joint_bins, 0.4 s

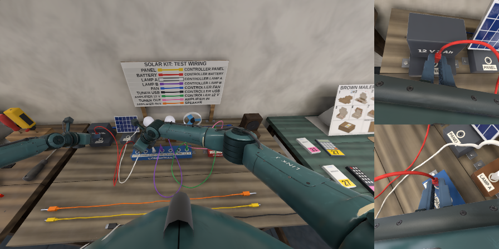R joints 67 -9 -90 54 76 -40 -9, 512 226 74, 20 61 -77, 95 -33 -1, 10. L joints 69 66 -100 71 107 -11 -18, 601 470 72, 75 -13 -65, -17 -99 0, 10. Torso joints 435. Base. Camera 113 -4 570, 75 -3 -66, -5 -100 0

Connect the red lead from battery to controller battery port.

122 124 128 117 129 132 119 0 113 123 141 119 141 129 109 0 128 128 128 128
